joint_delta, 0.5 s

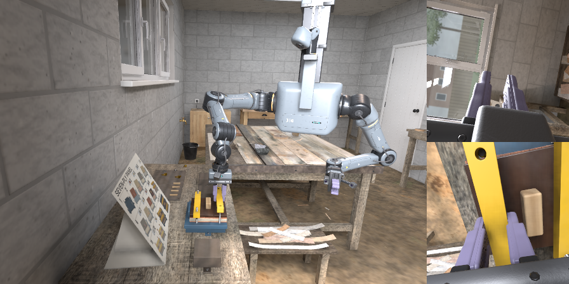R joints 94 36 -114 77 -69 8 -72, 566 -286 108, 0 0 -100, 41 -91 0, 26. L joints -29 35 -54 127 61 8 -86, 326 172 139, 100 0 -1, -1 -1 -100, 20. Torso joints 441. Base. Camera 1501 65 597, -90 -37 -24, -39 92 3

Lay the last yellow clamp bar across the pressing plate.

R487495498489511495497475 B500500500
